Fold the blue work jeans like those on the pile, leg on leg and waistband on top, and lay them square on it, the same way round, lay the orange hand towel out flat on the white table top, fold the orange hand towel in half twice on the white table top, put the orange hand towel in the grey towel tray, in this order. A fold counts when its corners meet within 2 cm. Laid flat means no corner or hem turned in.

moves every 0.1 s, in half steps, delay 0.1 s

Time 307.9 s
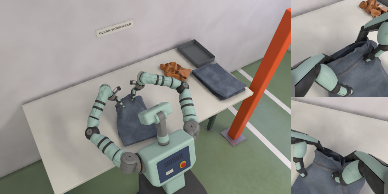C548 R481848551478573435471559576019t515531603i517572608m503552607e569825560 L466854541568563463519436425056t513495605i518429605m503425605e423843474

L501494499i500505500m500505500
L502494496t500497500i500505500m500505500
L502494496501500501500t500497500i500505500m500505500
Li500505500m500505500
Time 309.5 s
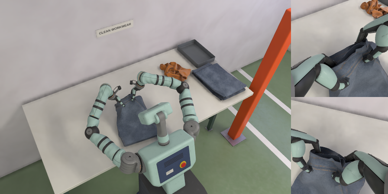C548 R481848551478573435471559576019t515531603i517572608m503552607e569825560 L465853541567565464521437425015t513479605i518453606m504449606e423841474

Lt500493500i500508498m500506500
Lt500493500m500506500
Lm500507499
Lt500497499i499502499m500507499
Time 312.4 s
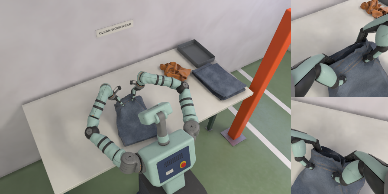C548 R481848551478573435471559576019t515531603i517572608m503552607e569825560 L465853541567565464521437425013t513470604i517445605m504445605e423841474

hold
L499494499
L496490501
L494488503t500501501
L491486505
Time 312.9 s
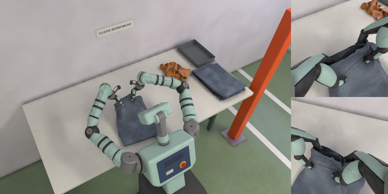C548 R481848551478573435471559576019t515531603i517572608m503552607e569825560 L465852542567565464521437425014t513471604i517445605m504445606e423841474

L488484508499498499500
L487482509497500500500m500502500
L488484511497500500500
L488484514
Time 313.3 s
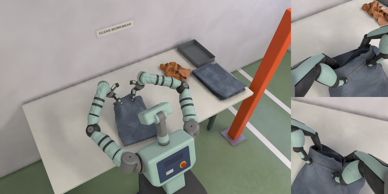C548 R481848551478573435471559576019t515531603i517572608m503552607e569825560 L462849544567564463521436426015t513473605i517445605m504446606e425838476

L488484514t500500499m500501499
L489484515500500500500t500502499m500500499
L491486517t500506500i500498500m500496500
L492486515501502499500t500504500i500499500m500498500
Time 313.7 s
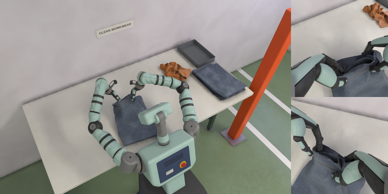C548 R481848551478573435471559576019t515531603i517572608m503552607e569825560 L459846548568563463521435427015t513473604i517445605m504446605e428835479

L491486517t500507500i500496500m500494500
L491486517503502500500t500503500i500499500m500498500
L489488515t500506500i500495500m500494500
L489490515503502500500t500502500i500498500m500498500
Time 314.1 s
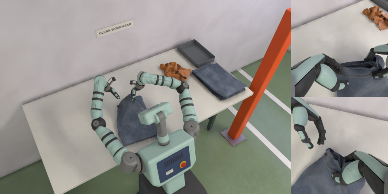C548 R481848551478573435471559576019t515531603i517572608m503552607e569825560 L456844553568563462519435426025t513480604i517442605m503442605e433832483

L492494515t500507500i500493500m500493500
L495496513504502499500t500502500i500498500m500498500
L498502513506504497500t500507500i500493500m500494500
L501506513506506497500t500502500i500498500m500499500
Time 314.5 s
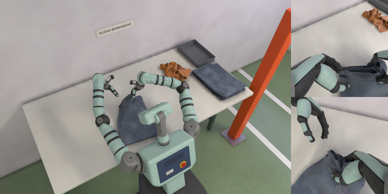C548 R481848551478573435471559576019t515531603i517572608m503552607e569825560 L454843557568563462517437424035t513484604i518437605m503436605e439829487

L502508511504504499500t500507500i500493500m500494500
L505510509504504499500t500502500i500499500m500498500
L507510505t500507500i500494500m500493500
L506506500503502500500t500511500i500490500m500490500
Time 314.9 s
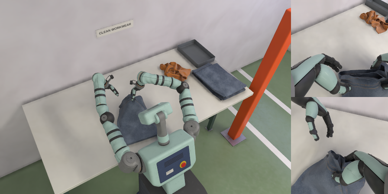C548 R481848551478573435471559576019t515531603i517572608m503552607e569825560 L454846561568563462513439422045t512489604i518432605m503432605e446828491

L504502496t500515500i500485500m500485500
Lt500516499i500484499m500483500
Lt500512499
Li500494499
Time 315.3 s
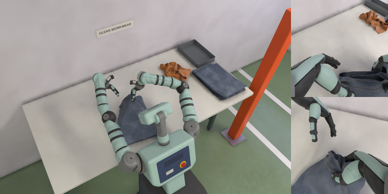C548 R481848551478573435471559576019t515531603i517572608m503552607e569825560 L454847562567563462512439421080t512506604i518414605m503414606e449827492

hold
hold
hold
hold
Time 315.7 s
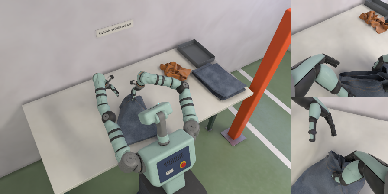C548 R481848551478573435471559576019t515531603i517572608m503552607e569825560 L454847562567563462512440421081t512510603i518412605m503411606e449827492

hold
hold
hold
hold
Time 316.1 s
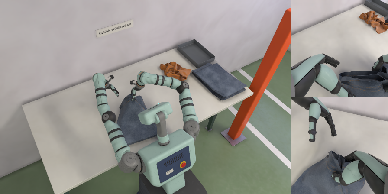C548 R481848551478573435471559576019t515531603i517572608m503552607e569825560 L454847562567563462512440421081t512510603i518412605m503411606e449827492

hold
hold
hold
hold
hold
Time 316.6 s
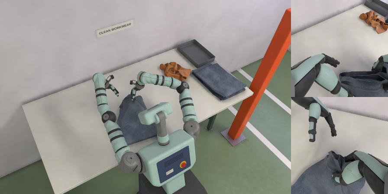C548 R481848551478573435471559576019t515531603i517572608m503552607e569825560 L454847562567563462512440421081t512510603i518412605m503411606e449827492

hold
hold
hold
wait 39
R503498497501500501500
